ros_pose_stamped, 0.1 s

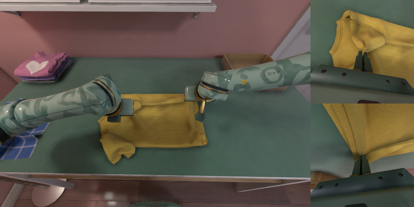R 538 -163 36, 51 0 -86, 0 100 0, 3. L 457 125 46, 40 0 -92, 1 -100 0, 3. Base. Head 0 52. Camera 180 0 457, 62 0 -78, 0 -100 0
right_pose: {position: {x: 0.5383, y: -0.1629, z: 0.0362}, orientation: {x: 0.001, y: 0.965, z: -0.002, w: 0.263}}
right_gripper: {position: 0.0025}
left_pose: {position: {x: 0.4574, y: 0.1252, z: 0.0455}, orientation: {x: 0.979, y: 0.003, z: 0.204, w: 0.000}}
left_gripper: {position: 0.0030}
base: {forward: 0.0000, left: 0.0000, turn_left: 0.000}
head: {pan: -0.001, tilt: 0.901}

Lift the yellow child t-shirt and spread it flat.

right_pose: {position: {x: 0.5283, y: -0.1619, z: 0.0333}, orientation: {x: 0.001, y: 0.959, z: -0.002, w: 0.284}}
right_gripper: {position: 0.0014}
left_pose: {position: {x: 0.4489, y: 0.1252, z: 0.0380}, orientation: {x: 0.979, y: 0.001, z: 0.204, w: 0.001}}
left_gripper: {position: 0.0018}
base: {forward: 0.0001, left: -0.0001, turn_left: 0.000}
